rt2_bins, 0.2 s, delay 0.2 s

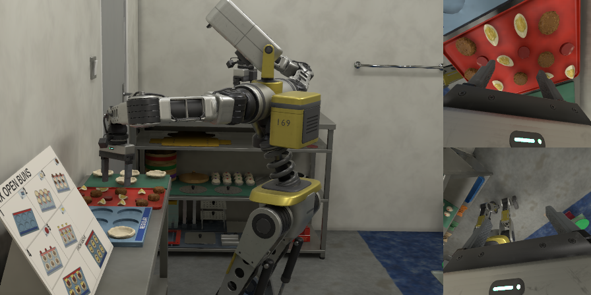R 275 -279 1135, 0 0 -100, -1 -100 0, 110. L 389 351 925, 0 6 -100, 100 -3 -1, 85. Camera -813 1714 1429, 50 -84 -21, -86 -52 3

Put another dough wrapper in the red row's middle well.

0 128 128 128 128 128 128 0 147 94 129 125 128 128 59
